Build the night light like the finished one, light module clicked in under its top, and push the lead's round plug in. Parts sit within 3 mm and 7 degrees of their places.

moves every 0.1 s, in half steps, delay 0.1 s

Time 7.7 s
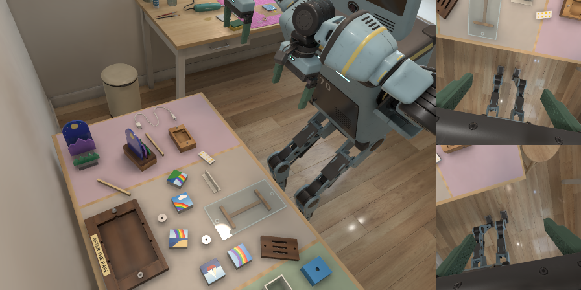C547 R525629499501600500454500589110e540586573 L559627418500600500454500589110e615587367

hold
B503499501
B511496505
B523491510
B534487514
B543484518
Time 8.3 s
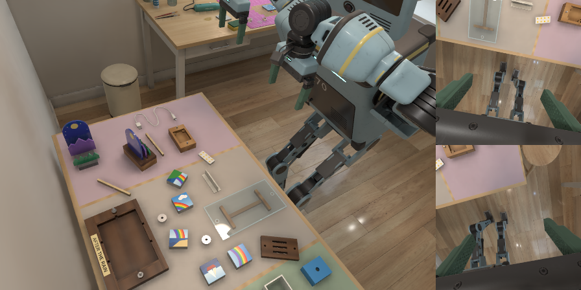C547 R516628495500600500452500587110e529586569 L552627414500600500451500587110e609587365

B551482522
B556480524
B559479525
B560478525
B558479525
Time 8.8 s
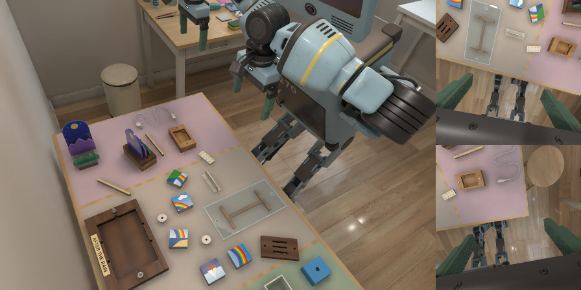C547 R483629478501600500444500583110e489586553 L526627401500600500443500582110e587587357

B555480524
B548483521
B540485517
B532488513
B521492509
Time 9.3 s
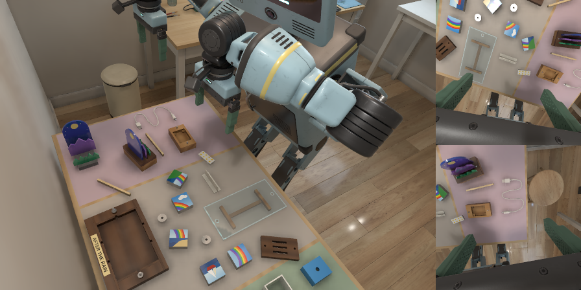C547 R458629462501600500438500578110e462586540 L507627389501600500438500578110e573587350

B510497505
hold
hold
hold
hold
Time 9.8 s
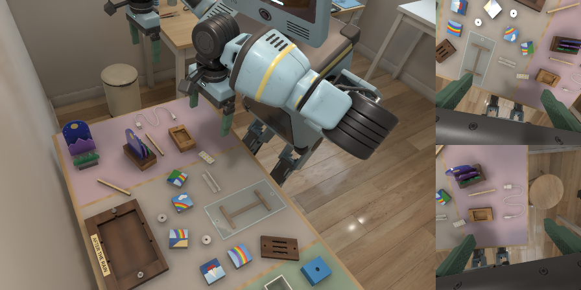C547 R456628460500600500437500578110e455586536 L505627387500600500437500577110e570587348

hold
hold
hold
hold
R499500501
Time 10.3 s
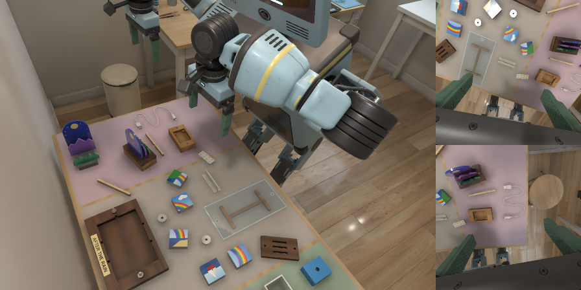C547 R455629460501600500437500578110e455586536 L504627387500600500437500577110e569587348

R496500504500502500500
R494498508499504501500
R492496512499506501500
R489496515499506501500e509496516
R486498518499508501500e512496519
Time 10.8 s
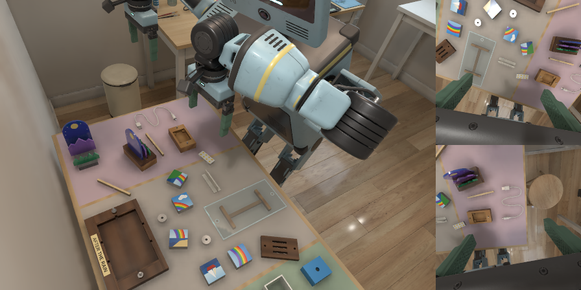C547 R454628462500600499440500580110e455586537 L504627387500600500437500577110e569587348

R485496522499510501500e512500522
R483496526499512501500e511504527
R481494530496512501500e514504530
R481496533496514501500e514506533
R480498534496514501500e515508535
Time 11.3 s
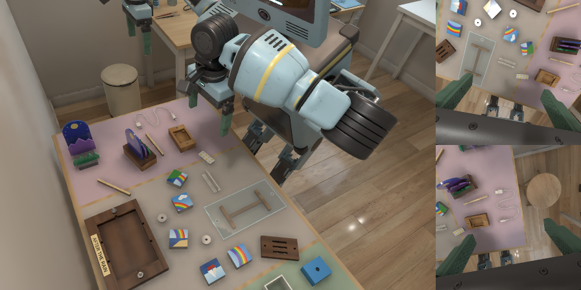C547 R449627469499600497448502586110e459587544 L504627387500600500437500577110e569587348

R480498537496516501500e517510536
R481498539494516500500e515516538
R481500539493516498500e516518539
R481504541492516497500e516522539
R484506542492516497500e515528540
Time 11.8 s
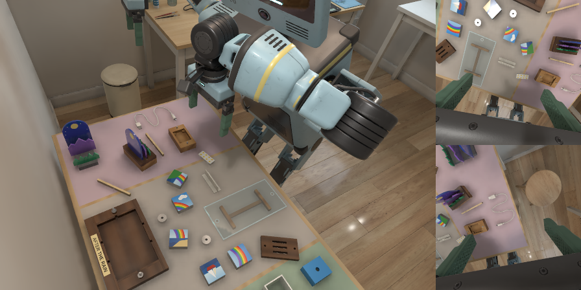C547 R444627479499600491462508592110e463590555 L504627387500600500437500577110e569587348

R485510540492516497500e514532539
R485514537492516494500e514532536
R488516535490514492500e512536535
R491518529488514492500e510542532
R493522525488512492500e507546529
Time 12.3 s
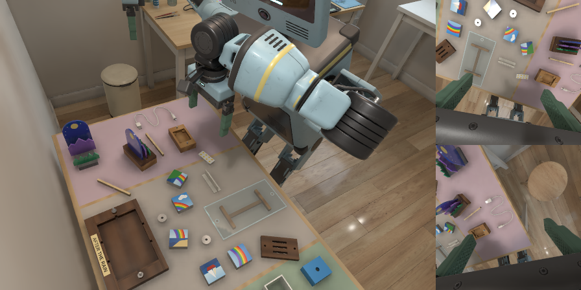C547 R440630490502598482476518595110e467600566 L504627387500600500437500577110e569587348

R493526519489508491500e503548524
R498526513489506491500e499548517
R500528506488506489500e496552514
R501530499489504488500e492554510
R502530490491500490500e487550501
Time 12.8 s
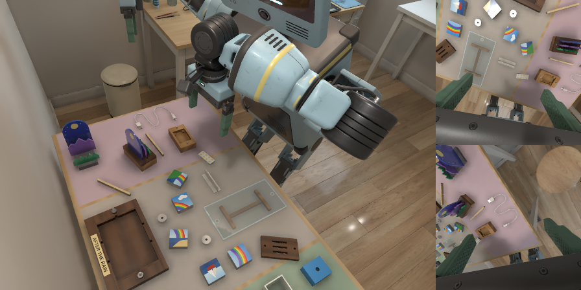C547 R439638493511594469486532594110e466617573 L504627387500600500437500577110e569587348

R505528482491498490500e483552496
R508526476491496490500e481550493
R510524469492494491500
R512524462492490491500e474542477 Le500502500
R514520458493488493500
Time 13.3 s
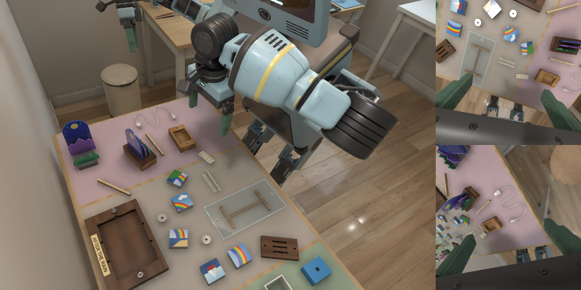C547 R441645487520591462486541590110e462629570 L504627387500600500437500577110e569587348

R519516453493488495500e471526467
R521514452496486496500e468522462
R521510452497484497500e467514457
R522506450500484500500e468506459
R525504450501484501500e468504456
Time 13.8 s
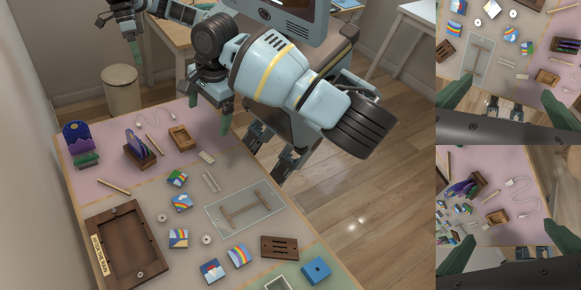C547 R447649472529588463474544586110e452636558 L504627387501600500437500577110e569587348

R527500452503484503500e470494455
R526500455504484504500e471490453
R526498457505484506500e473486452
R525500462507486507500e477478453
R523498466508486509500e480474456
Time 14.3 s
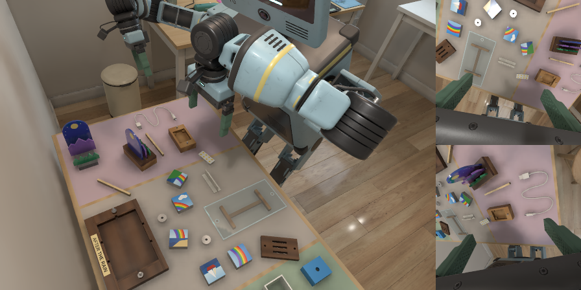C547 R454649461530591471461539583110e445634547 L504627387500600500437500577110e569587348

R524496470508486509500e482472457
R521496473509488510500e485468460
R518496475509490513500e489460464
R517498480509490513500e492462467
R515496484508492512500e493466468
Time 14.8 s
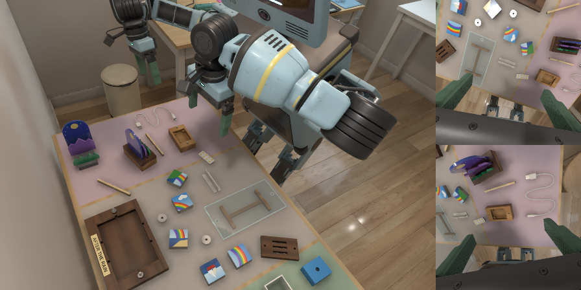C547 R460648453523596483447527581110e441625536 L504627387500600500437500577110e569587348

R512498486508492512500e496466471 Le500500500
R509498489509494513500e499466474
R508496490509496513500e501462475
R506496492508496512500e503466479
R505498493507496510500e504468480
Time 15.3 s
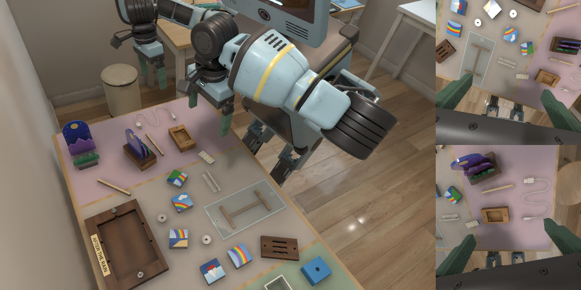C547 R463647450510599493439512579110e440613526 L504627387500600500437500577110e569587348

R502498496507496510500e504472486
R500498497505498509500
R501498499507500507500e503480489
R501498499505498506500e506476492
R501498499503498506500e506480492
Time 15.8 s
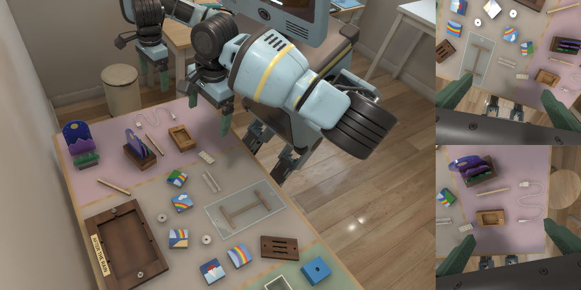C547 R463647449502600499437502578110e441607523 L504627387500600500437500577110e569587348

R500498500501500504500e503490494
R500498500503500503500e502492496
hold
hold
hold
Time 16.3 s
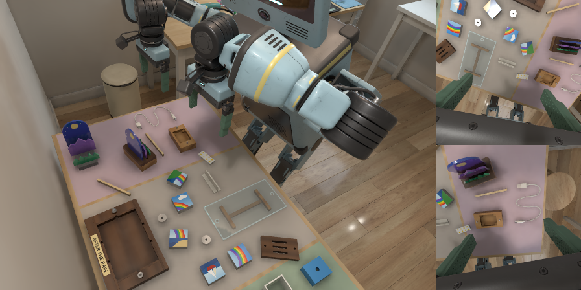C547 R463646449500600500437500578110e442605522 L504627387500600500437500577110e569587348

R512512492500508500460
R525526483500518500460
R540540472500530500460
R550550466499540499460
R554554465499548499460
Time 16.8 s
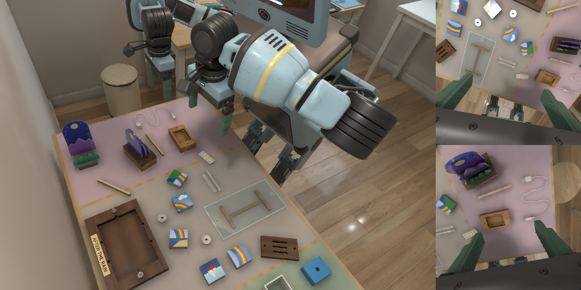C547 R470653444500600500451500587074e441605517 L504627387500600500437500577110e569587348

R553552463500552500473e502490442
R553552463500554500500
R551550464499554499500
R551550467499556499500
R550548466499556499500e512498435
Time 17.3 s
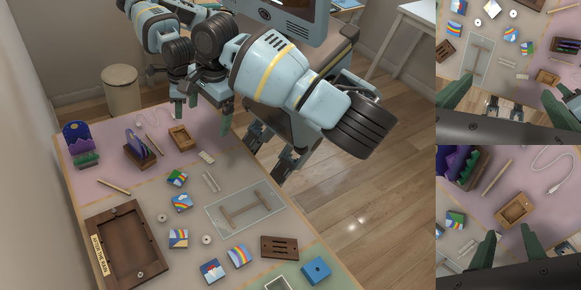C547 R486669434500600500505500600040e442604497 L504627387500600500437500577110e569587348

R550550466499556499500
R551550464500556500500
R551550464500554500500
R554552465499552499500
R550548466497544500500
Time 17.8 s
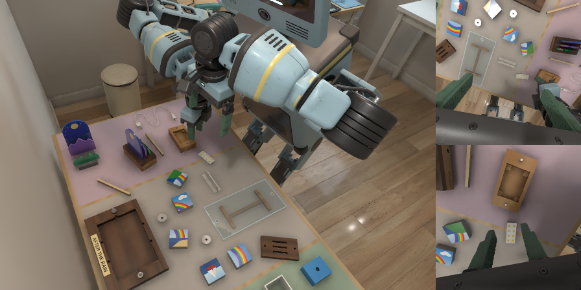C547 R499682425500600500550500587040e446605481 L504627387500600500437500577110e569587348

R544544471500534500500
R532532479500524500500e522508456
R522522486499516499500
R509510492
R503504497500502500500
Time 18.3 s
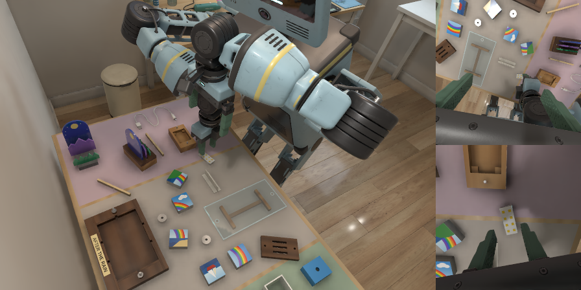C547 R508691419500600500570500572040e452609466 L504627387500600500437500577110e569587348

hold
hold
R500510503
R498522504500498500500
R498534504
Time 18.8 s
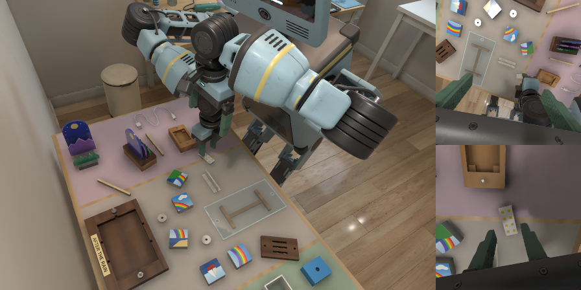C547 R508694419500600500570500572040e452611465 L504627387500600500437500577110e569587348

R500540503500498500500
R500536500
R500528500
R500516500
R499508501
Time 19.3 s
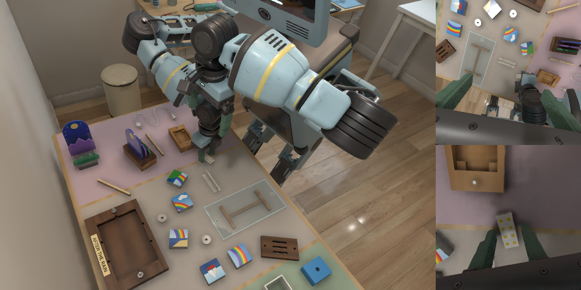C547 R508702420500600500569500572040e452616464 L504627387500600500437500577110e569587348

hold
R500500500
R500500500500500500460
hold
R500500500
hold
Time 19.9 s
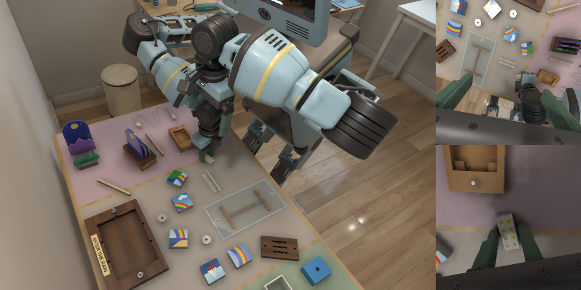C547 R508702420500600500569500572026e452616464 L504627387500600500437500577110e569587348

hold
hold
R500492500
R500482500
R499466501500504500500
R496454504500506500500e499466514 Le499500501
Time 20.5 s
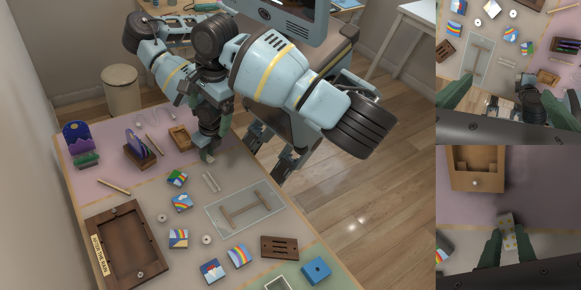C547 R508700420500600500569500572022e452614465 L504627387500600500437500577110e569587348

R488442511500510500500
R479438519500514500500
R466450531500516500500
R455472540500516500500
R444494548500518500500
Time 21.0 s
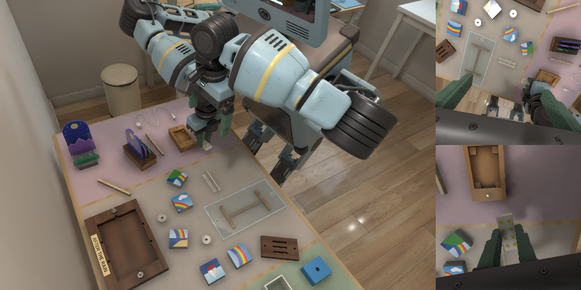C547 R502685425500600499577500563022e447605478 L504627387500600500437500577110e569587348

R438512553501518499500e472504576
R444522548501516499500
R453526540500512500500
R469522528501508501500
R481516517501506501500
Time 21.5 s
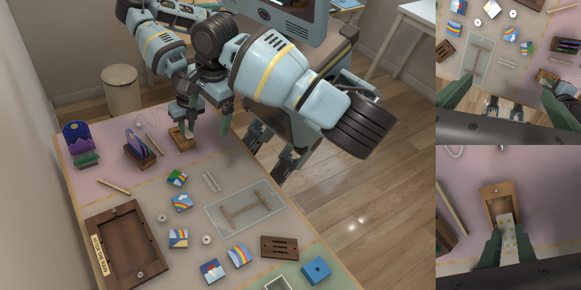C547 R487690437501600500586500552022e441609495 L504627387500600500437500577110e569587348

R491508508
R497502503
hold
hold
R500510500499498501500
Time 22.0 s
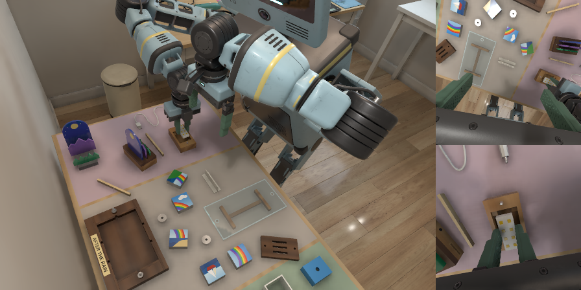C547 R485691439500600500587500550022e440609496 L504627387500600500437500577110e569587348

R497520500
R499524501500498500500
R499522499
R500516500
R500510500
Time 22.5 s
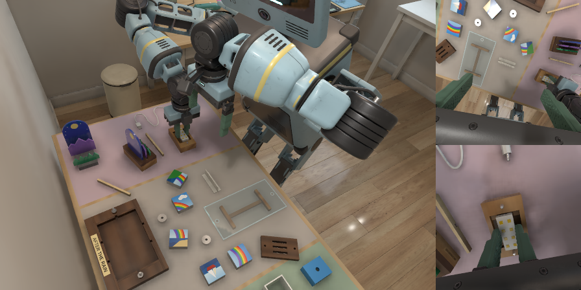C547 R485696439500600500586500551022e440612495 L504627387500600500437500577110e569587348

R500508500
R500510500
R500514500
R500518500
R500522500e500506492
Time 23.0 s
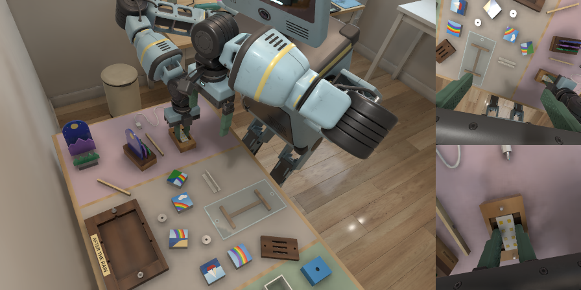C547 R485698439499600499586501551022e440614495 L504627387500600500437500577110e569587348

R500526500
R500526500
R500528500
hold
R500526500
R500516500
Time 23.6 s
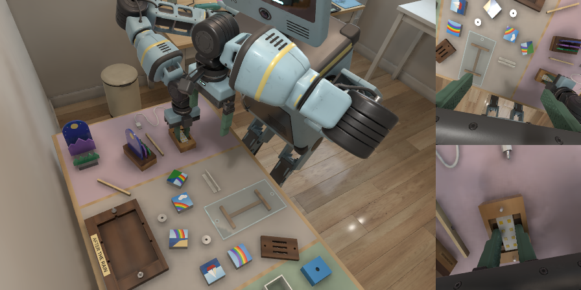C547 R485699439499600499586501551023e440614494 L505627387500600500437500577110e569587348

R500506500501500499510
R500502500
hold
R500502500500500500497
hold
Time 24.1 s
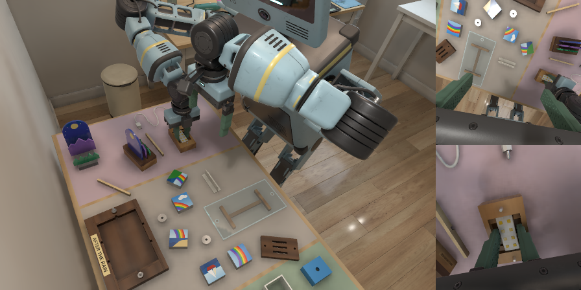C547 R485699439500600500586501551028e440614494 L504627387500600500437500577110e569587348

hold
hold
hold
R500494500 L510512491500492500468
R500486500 L524526481500482500500
R500478500 L536540471500468500500
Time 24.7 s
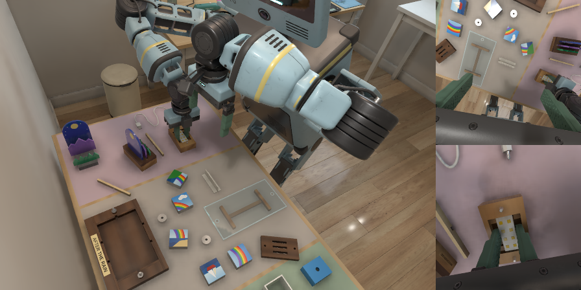C547 R485699439500600500586500551025e440614494 L505628386500600500435500576106e570587348

R500474500500498500500 L543548464500458500500
R489468499500494500500 L547552463500450500500
R472464499500486500500 L547552463500446500500e561518475
R448462496500476500500e499482541 L544548463500446500500e559516479
R427462496500470500500e499488547 L544548463500444500500e558520480
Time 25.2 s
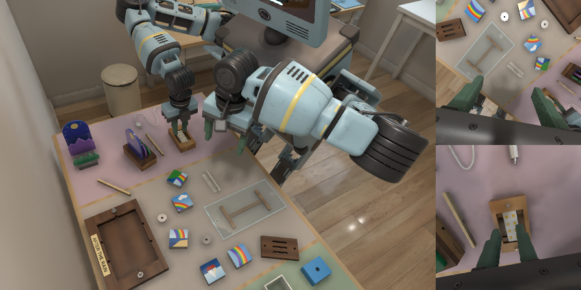C547 R482691439500600499583501556025e440610499 L517641377500600500410500544078e584593340

R418468496500464500500e498496545 L541546465500444500500e555520483
R418474496500460500500 L540546467501444499500e550526484
R417478494501458501500 L540544467500442500500e546542480
R414480494501456501500 L540544467500442500500
R414482494500458500500 L540544467500442500500
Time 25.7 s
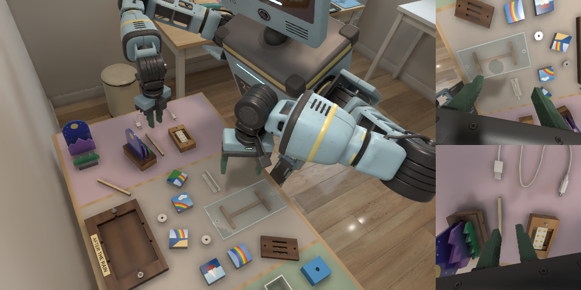C547 R458682437500600500556500583025e439609511 L530655366500600500401500485078e601603334

R417486494500462500500 L540544467500442500500
R424490496500468503500 L540544467500442500500
R437492495500476503500 L540544467500442500500
R453494496501484501500 L541544465500444500500
R469498498500490500500 L543546467500444500500e552530504
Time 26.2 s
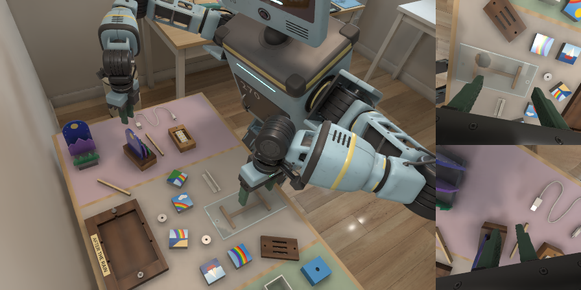C547 R439679436500600499530500595025e439612513 L540666358500600500421500439078e613610333

R486500499 L543548467500444500500e552530507
L543548464500444500500e553534508
L546550461500446500500
L547550460500448500500
R500502500 L546548464501456499500
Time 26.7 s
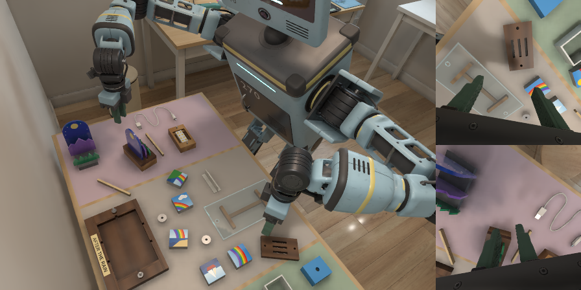C547 R435678436500600499526501597025e438612513 L552679348499600500463500407078e628620335

L537542469499464499500
L528532477499474499500
L519520485500484500500
L509510492
hold
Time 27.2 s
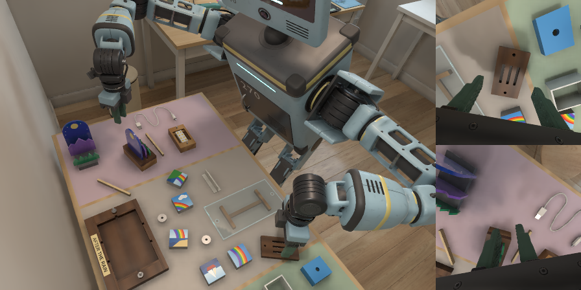C547 R435678436500600499526500597025e438612513 L561689341500600500494500400078e638628339

L500500500
hold
L500502500
L499514501
L499528501
L497540500
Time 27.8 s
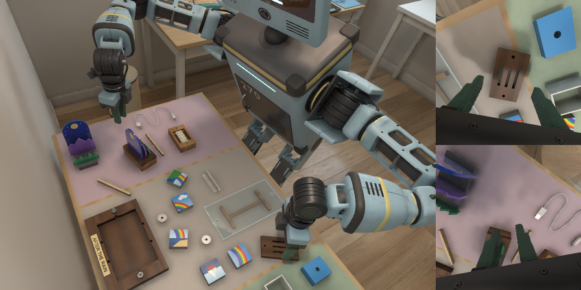C547 R435678436500600499526500597025e438612513 L561693341500600500493500400078e638628338

L497546500
L499542501
L500534500
L500520500
L500510500
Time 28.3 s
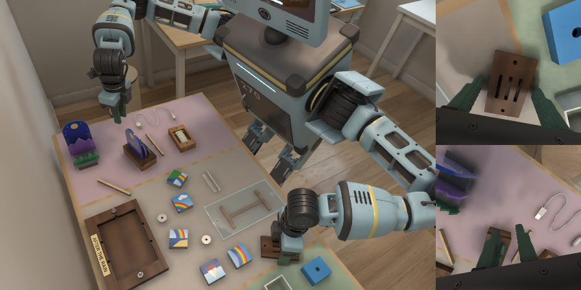C547 R435678436500600499526500597025e438612513 L561703341500600500493500400078e636629337

hold
hold
L500498500500498500460
L500498500500498500460
L500500500500500500460
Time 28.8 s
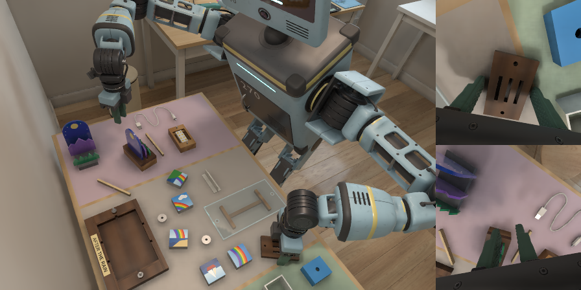C547 R435678436500600499526500597025e438612513 L561703341500600500494500400060e636629337

L500500500500500500460
L500500500500500500490
L500500500500500500490
L500500500500500500490
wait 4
L500492500
L499482501500502500500
L495464507500504500500
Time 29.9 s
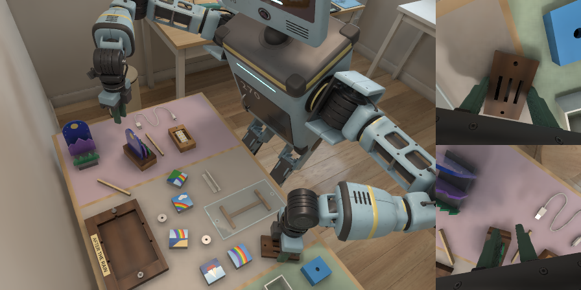C547 R435678436500600499526500597025e438612513 L561701341500600500493500400059e636629337

L489448515500508500500
L474436534500514500500
L459434553500518500500
L447442567500520500500
L441454575500522500500e413452478
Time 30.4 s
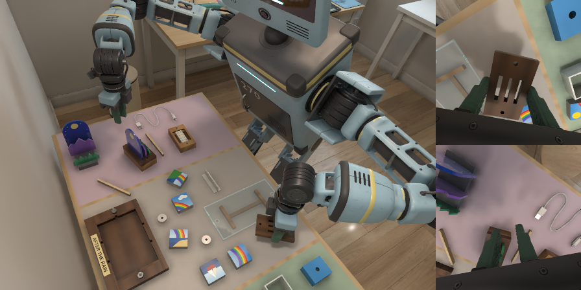C547 R435678436500600499526500597025e438612513 L552685352500600500480500402059e627623334

L436466582500524500500
L436474582500526500500
L435482583501528499500
L435488583503528500500e385464504
L433492584501528501500e383466514
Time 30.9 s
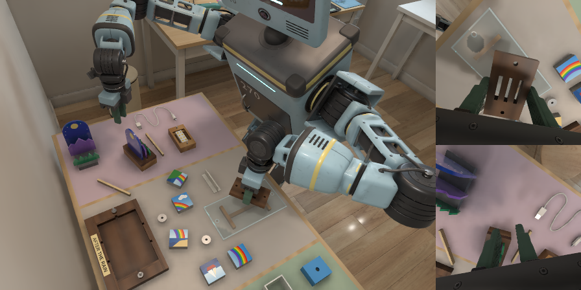C547 R435678436500600500526500597025e438612513 L536679372501600500458500409059e604613331

L432496583500526500500e381474521
L435502583500528500500e384482529
L433504581501528501500
R500500500 L435508583501528501500
L433510584501526501500
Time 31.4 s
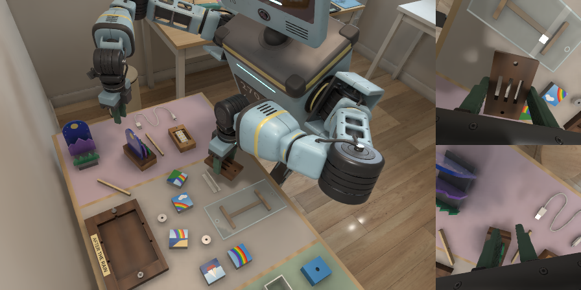C547 R435678436500600500526500597025e438613513 L516679398500600500434500425059e565607340

L435514583500524500500e401504557
L433518581500524500500e406504566
L435522580501524501500
L439524579501522501500
L442524571499518501500
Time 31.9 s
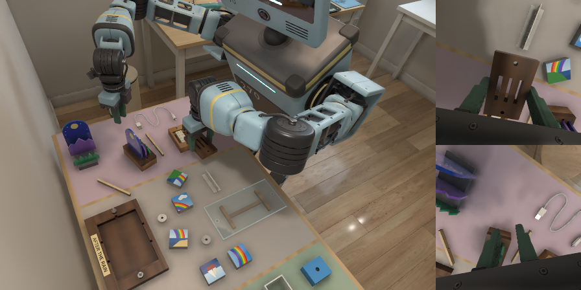C547 R435678436500600500526500597025e438613513 L498684421501600500418501442059e540610358

L450524561499514501500
L465518545501510501500
L477512529501506501500
L489506512
L497502503
